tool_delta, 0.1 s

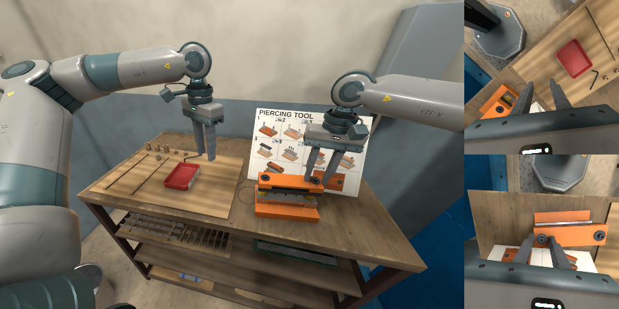R 258 325 355, 0 100 0, -95 0 31, 39. L -83 276 421, 0 100 0, -72 0 69, 42. Base. Head 22 33. Camera 462, 0 55 83, 100 0 0

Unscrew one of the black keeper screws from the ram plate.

R499500500500500578500 L500500500 B500500500 E499500
